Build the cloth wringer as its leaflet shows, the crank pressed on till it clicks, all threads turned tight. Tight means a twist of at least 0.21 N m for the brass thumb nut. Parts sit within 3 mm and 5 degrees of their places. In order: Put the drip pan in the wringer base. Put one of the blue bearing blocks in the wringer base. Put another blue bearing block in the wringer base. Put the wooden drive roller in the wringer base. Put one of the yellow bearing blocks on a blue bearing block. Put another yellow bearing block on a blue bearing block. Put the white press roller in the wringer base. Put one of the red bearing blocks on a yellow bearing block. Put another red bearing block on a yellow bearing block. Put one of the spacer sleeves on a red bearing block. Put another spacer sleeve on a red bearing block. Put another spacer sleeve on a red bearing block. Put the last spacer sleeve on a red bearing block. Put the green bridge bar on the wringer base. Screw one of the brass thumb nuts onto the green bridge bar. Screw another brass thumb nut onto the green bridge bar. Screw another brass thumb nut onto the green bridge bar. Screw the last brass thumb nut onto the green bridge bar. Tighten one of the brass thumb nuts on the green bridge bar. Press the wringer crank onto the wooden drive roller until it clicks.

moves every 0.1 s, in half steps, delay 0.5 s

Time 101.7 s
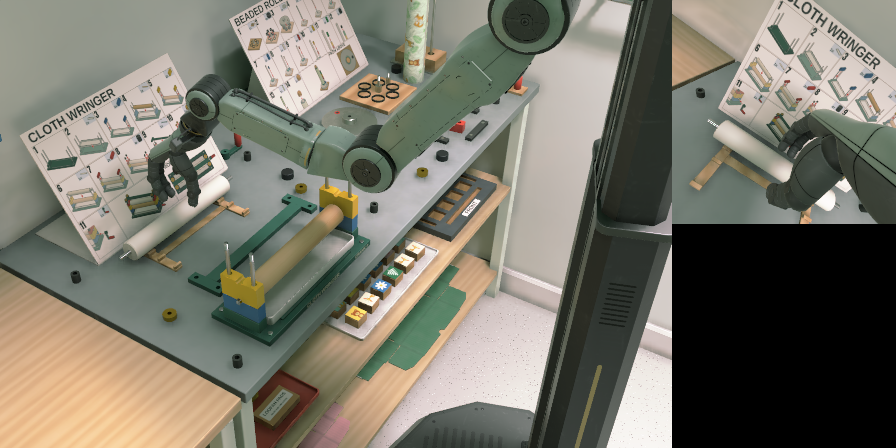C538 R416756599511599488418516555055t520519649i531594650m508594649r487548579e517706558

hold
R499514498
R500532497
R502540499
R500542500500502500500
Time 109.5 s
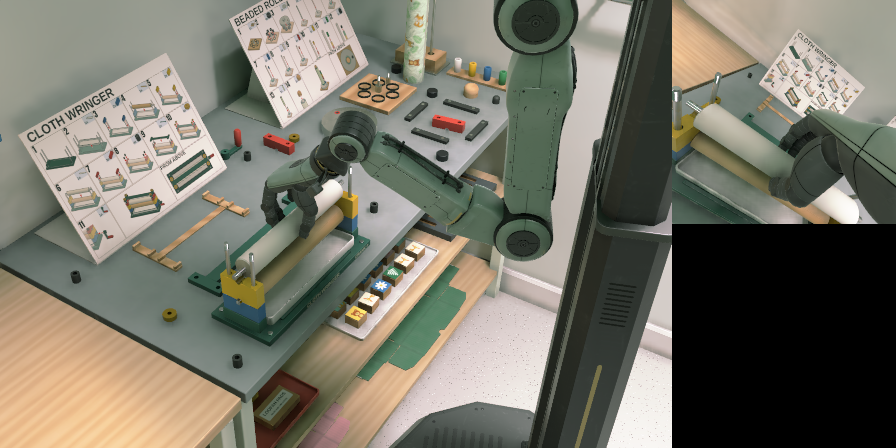C538 R478745558500600500417500556036t520529648i530584650m508584650r487551567e581725532

R500506500
hold
hold
R500502500t502522494i499489497m499489496
R500500500t500505499i500497499m500497499
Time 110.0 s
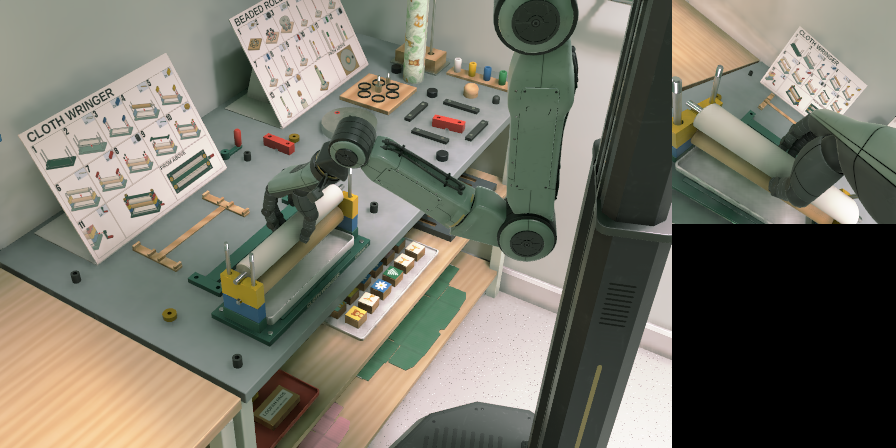C538 R478747558500600500417500556036t520529648i530584650m508584650r487551567e582725532

Rt500499500i500501500m500501500
R500498500
R500496500i500501500m500501500
R500494500t500500499i500501500
R500486500t500497500i500504500m500503500
R502476499t500492500i500508500m500508500r500499505
R500470500t500491500i500508500m500509500r500499506
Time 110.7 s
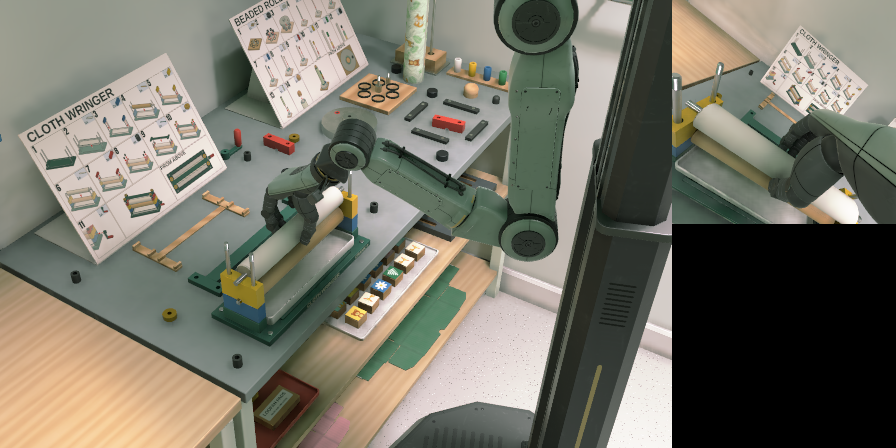C538 R478748559500600500417500556039t519527648i531585650m508585650r487551567e583725532

R500470500t500494500i500504500m500505500r500499506
R500482500t500499500m500501500r500499507
Rm500499500r500499506
hold
hold
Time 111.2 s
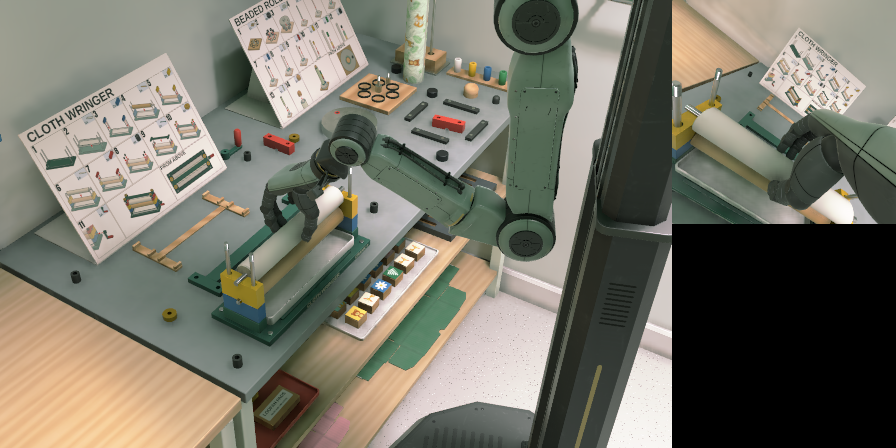C538 R478745558500600500417500556048t519523648i531590650m508590650r487551568e582725532

Rt500499501i499501501m500499500r500500501
Rt500493502i498509502m499489496
Rt500482501i494517501m498469477
Rt500475499i493524499m499462454
Rt500477497i493520497m501474450
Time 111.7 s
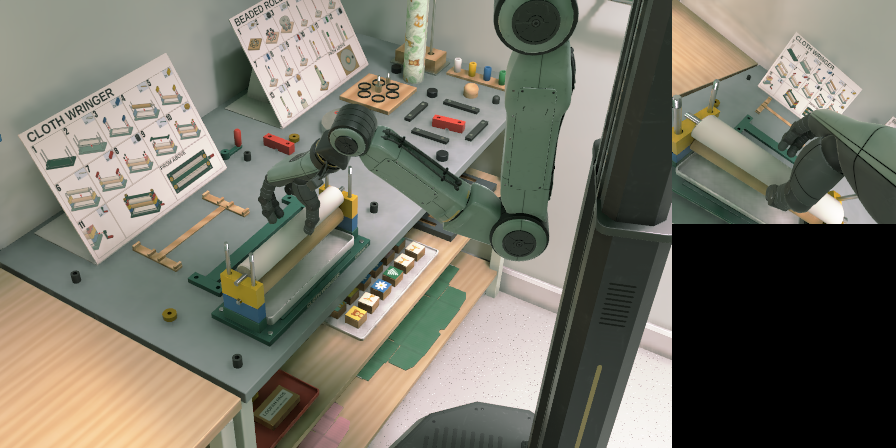C538 R478741558500600500417500556057t519518648i531594650m508595650r487549579e579726533

Ri494512497m501490467
Rm501497489
Rm500500495
hold
hold
hold
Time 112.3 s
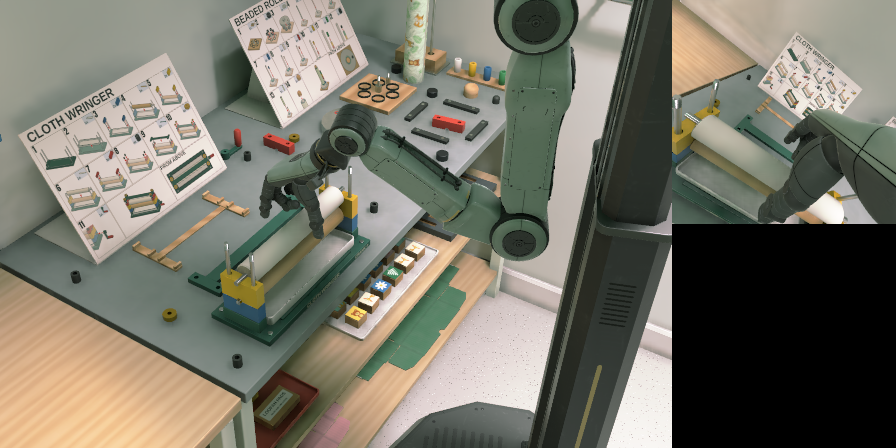C538 R478741558500600500417500556076t519493649i523621650m507554604r487549579e579726533

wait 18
R501476502t500509502i500491502
R504448505t500510502i500489502
R514432522503500497500t500509501
R527432545506498495500t500503500i500498500
R543452566508498494500t500508501i500492501m500500499r500500499
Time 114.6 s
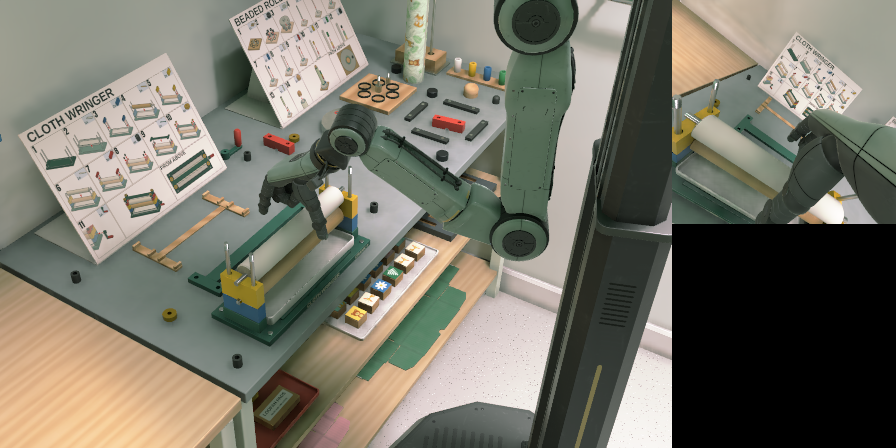C538 R478741558500600500417500556083t519487647i519625648m507553589r487549579e579726533

R553478581512498493500t500501500i500499500m500499500r500499500
R557494586512498493500t500504500i500497500
R557500586512498493500t500498499i500503499m500500501r500500501
R555502587514498491500
R555502587514498491500
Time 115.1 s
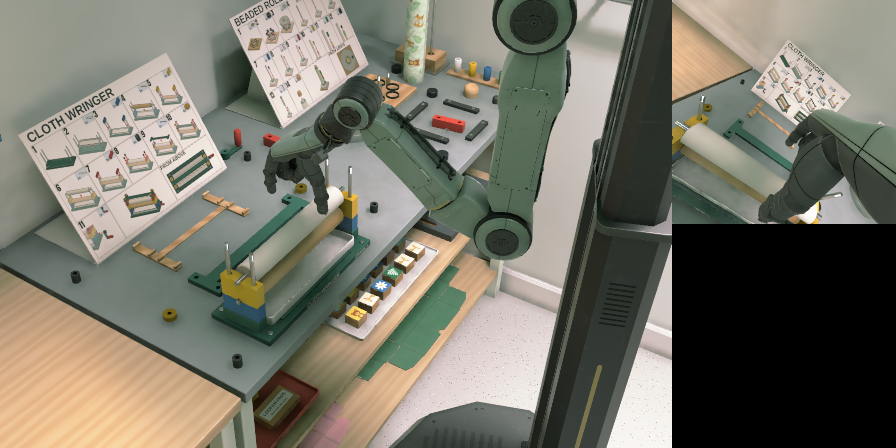C538 R481728564501600502417500556067t519497649i519615650m507553589r487549580e572726534

R556500589514498491500
R556500589514498491500
R555502587514498491500
R555502587514498491500
R555500587514498491500
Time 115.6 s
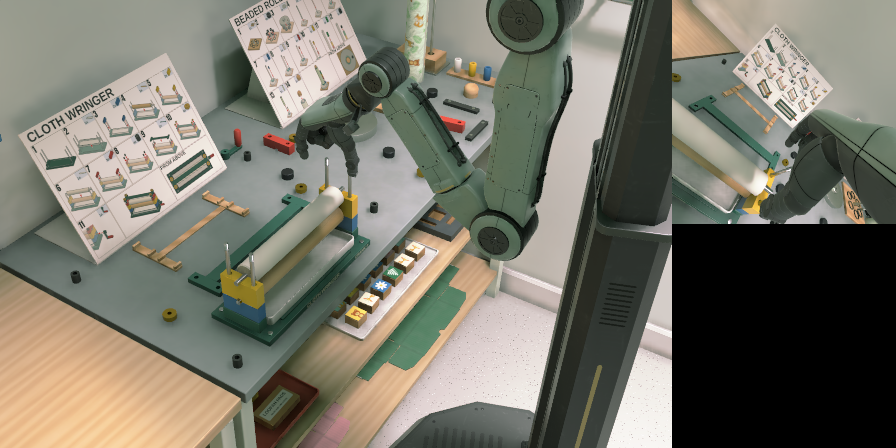C538 R496725587507599512416500554064t519500649i519613650m507552590r487548580e573726533

R555500587514498491500
R555502587515498493500
R555502587515498493500
R555502584514498491500
R554500585514498491500
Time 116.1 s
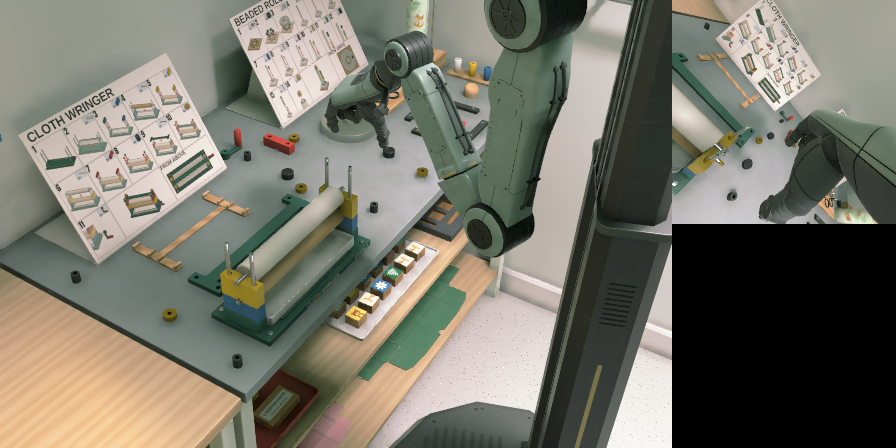C538 R512725612514596524414500551065t519499648i519613650m507553590r487548580e570726536

R555500587513498494500
R555502587513498494500
R555502587515498493500
R555502587515498493500
R554500585512498493500
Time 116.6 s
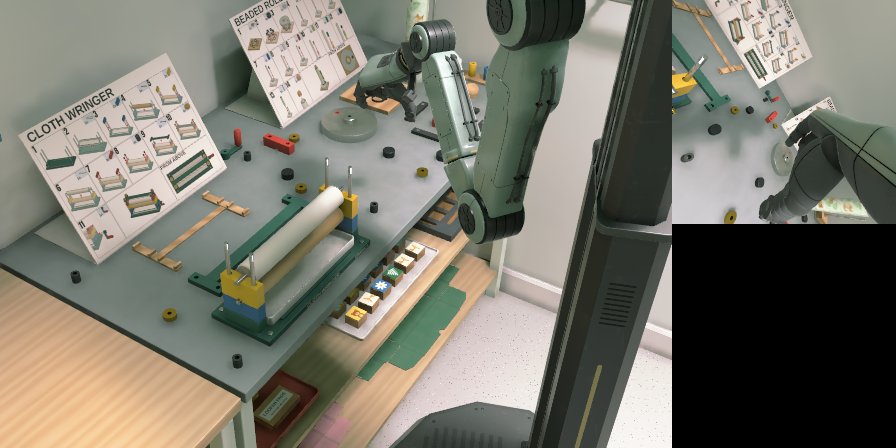C538 R528725637520591535413500549065t519499648i519613650m507553590r487548580e568725544

R554500585512498493500
R554502585515498493500
R557502586515498493500
R554502585513498494500
R554504585513496494500
